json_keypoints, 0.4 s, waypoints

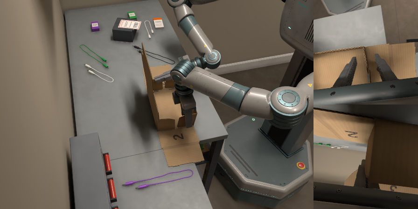R 609 -291 73, 91 -30 -30, 32 95 0, 2. L 613 -50 56, -13 3 -99, 31 95 -1, 55. Base. Camera 1104 540 983, -34 -58 -74, -86 50 1
{"right": {"points": [500.6, -254.5, 109.0, 605.9, -300.9, 73.4, 612.8, -280.2, 73.5]}, "left": {"points": [628.5, -54.0, 175.4, 624.8, -14.5, 56.2, 601.6, -85.5, 56.7]}, "base": [0.0, 0.0, 0.000]}

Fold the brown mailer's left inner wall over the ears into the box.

{"right": {"points": [500.8, -255.8, 104.3, 605.8, -301.1, 66.5, 612.3, -281.8, 66.6]}, "left": {"points": [627.6, 24.6, 240.2, 662.0, 28.3, 119.4, 644.5, -42.5, 135.4]}, "base": [0.0, -0.1, 0.000]}
